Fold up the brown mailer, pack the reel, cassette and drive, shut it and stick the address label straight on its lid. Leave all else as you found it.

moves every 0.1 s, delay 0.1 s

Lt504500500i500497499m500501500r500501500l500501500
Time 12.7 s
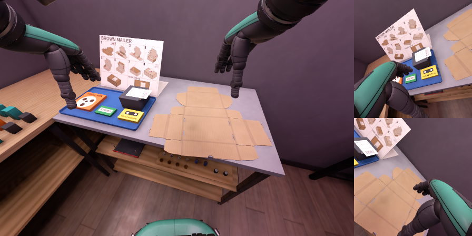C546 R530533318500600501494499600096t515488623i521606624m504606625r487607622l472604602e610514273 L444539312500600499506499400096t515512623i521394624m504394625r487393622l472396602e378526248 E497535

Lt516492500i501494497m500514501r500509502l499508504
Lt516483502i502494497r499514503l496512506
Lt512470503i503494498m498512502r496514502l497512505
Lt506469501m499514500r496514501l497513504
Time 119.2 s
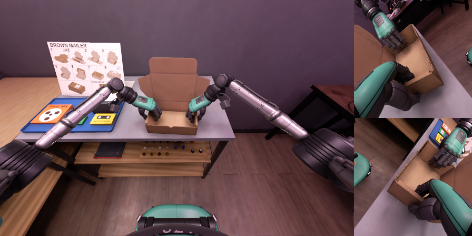C549 R525610345514599500401514500004t516547623i521567625m505566623r488565621l473585610e591566282 L467613346505600501400505494021t516468623i521433625m504431625r488426622l473432609e405569273 E500541

L499501500500500505500t501484495i499509498m500505499r500502500
L498501500500499505500t501483494i499510498r500503500
L498502500500499506500t502482494i499511498m500505499l500501500
L499501500499500507500t502480493i500511497m500506498r500503499
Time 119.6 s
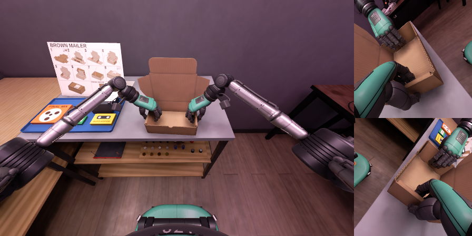C549 R524610345514599500401514500004t516548623i521567625m505566623r488565621l473585610e590566282 L467613346498600500400498493020t515468623i521434625m504431625r488429622l472433609e405568274 E500541

L499501500499500508500
L499501501499500508500t503478491i500512496l500502500
R500499500 L499501501500499507500t503476491m500507499
Lt503475490i499512497
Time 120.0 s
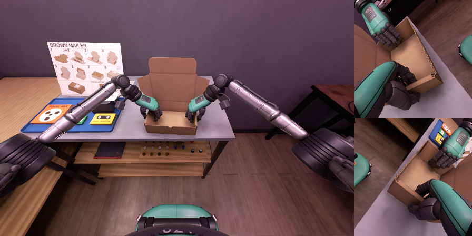C549 R524610345514599500401514500004t516548623i521567625m505566623r488565621l473585610e590566282 L467612346489599499401489494020t515468624i521435625m504431624r488431621l472434609e407567276 E500541

Lt503474489i499512497m500507499l500502500
Lt503473489i499513497
Lt503472488i500513496m501508498
Lt503471487i500514496
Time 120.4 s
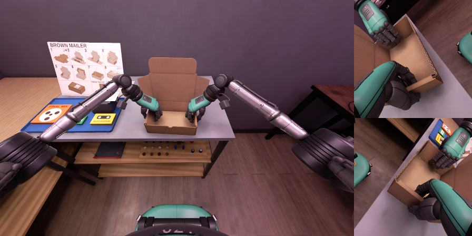C549 R524610345514599500401514500004t516548623i521567625m505566623r488565621l473585610e590566282 L467612346487599500401487493020t515468624i521435625m504431625r488431621l472435609e407567277 E500541

hold
hold
Lr500502500
hold
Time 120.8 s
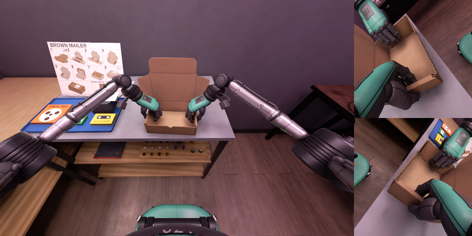C549 R524610345514599500401514500004t516548623i521567625m505566623r488565621l473585610e590566282 L466612346487599499401487493017t516467623i521436625m505433625r488431621l473435609e407567276 E500541

hold
hold
hold
Rr501496499
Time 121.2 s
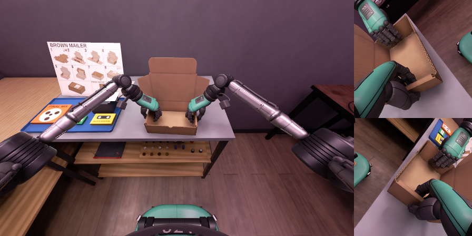C549 R524610345514599500401514500004t516548623i521567625m505566623r488565621l473585610e590566282 L466613346487599499401487493015t516466623i521437624m505434624r488432621l473436609e407567276 E500541

Li499511497r500502500
hold
hold
hold
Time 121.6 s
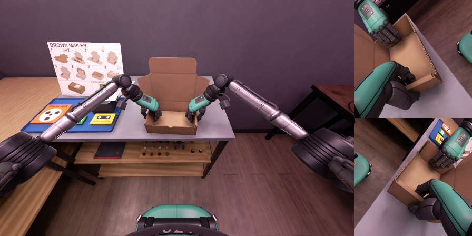C549 R524610345514599500401514500004t516548623i521567625m505566623r488565621l473585610e590566282 L466613346486599499401486493014t516465623i521438624m505434624r488433621l473436609e407567276 E500541

hold
hold
hold
hold
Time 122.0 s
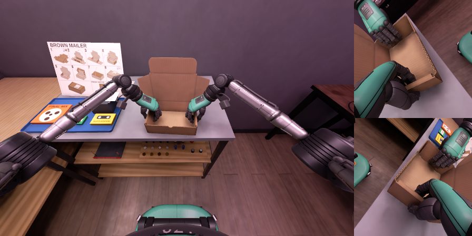C549 R524610345514599500401514500004t516548623i521567625m505566623r488565621l473585610e590566282 L466613346486599499401486493014t516465623i521438624m505435624r488433621l473436609e407567277 E500541

hold
Lt502472487i499513496m500507498r500502500l501503499
hold
hold
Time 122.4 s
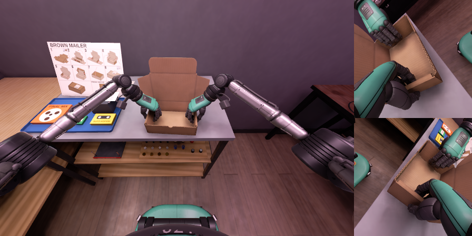C549 R524610345514599500401514500004t516547623i521567625m505566623r488565621l473585610e591566282 L466613346486599499401486493012t516465623i521439624m505436624r488434621l473437609e407567277 E500541

L501499499t502473488i500510497r500503499
Li500510497m500505499
Li500510497m500505499r500502500
Rt499517492i499490497m500497499r500497499 L502499500t502482493i500508498m500504499r500501500l500501500
